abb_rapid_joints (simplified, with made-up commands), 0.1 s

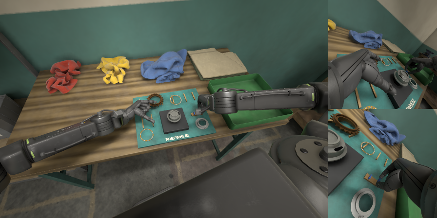R joints 68 85 -101 135 24 -61 87, 393 -324 42, 0 0 -100, 97 -24 0, 4, tips 13 28 104, 13 53 105, 5 37 61, -8 34 54, -18 33 49. L joints 64 28 -99 95 8 4 132, 445 -120 78, -40 -85 -35, -90 43 0, 61, tips 13 11 103, 13 -89 104, 5 -37 63, -8 -33 56, -18 -33 50. Torso joints 702. Base. Head -23 54. Camera 120 -30 562, 53 -23 -81, -39 -92 0
T_ROB_R: MoveAbsJ [67.7,85.3,-100.7,135.0,23.6,-60.6,86.9], v10, fine, tool0;
T_ROB_R: g_MoveTo 3.8;
T_ROB_R: Set_thumb [12.9,28.3,104.3];
T_ROB_R: Set_index [12.8,52.6,105.4];
T_ROB_R: Set_middle [5.4,36.9,61.1];
T_ROB_R: Set_ring [-8.3,33.9,54.1];
T_ROB_R: Set_little [-17.5,32.6,48.6];
T_ROB_L: MoveAbsJ [63.9,28.0,-99.3,95.1,8.3,3.7,132.3], v10, fine, tool0;
T_ROB_L: g_MoveTo 60.8;
T_ROB_L: Set_thumb [12.7,10.6,103.2];
T_ROB_L: Set_index [12.8,-88.8,103.9];
T_ROB_L: Set_middle [4.9,-36.9,62.7];
T_ROB_L: Set_ring [-8.3,-33.4,55.7];
T_ROB_L: Set_little [-18.2,-32.5,50.4];
Set_torso [701.7];
Set_base [0.0,0.0,0.0];
Set_head [-22.9,54.4];

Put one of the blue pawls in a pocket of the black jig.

T_ROB_R: MoveAbsJ [71.7,79.6,-99.5,140.2,27.4,-70.4,88.4], v300, fine, tool0;
T_ROB_R: g_MoveTo 2.1;
T_ROB_R: Set_thumb [12.9,29.1,103.9];
T_ROB_R: Set_index [12.7,51.0,105.3];
T_ROB_R: Set_middle [5.4,36.9,60.3];
T_ROB_R: Set_ring [-8.3,34.0,53.9];
T_ROB_R: Set_little [-17.2,32.6,48.5];
T_ROB_L: MoveAbsJ [63.8,28.0,-99.2,94.9,8.2,3.9,132.2], v10, fine, tool0;
T_ROB_L: g_MoveTo 61.1;
T_ROB_L: Set_thumb [12.6,10.3,103.3];
T_ROB_L: Set_index [12.8,-88.9,104.2];
T_ROB_L: Set_middle [4.9,-36.9,62.6];
T_ROB_L: Set_ring [-8.5,-33.4,55.6];
T_ROB_L: Set_little [-18.0,-32.5,50.4];
Set_torso [702.5];
Set_base [-0.1,0.0,0.0];
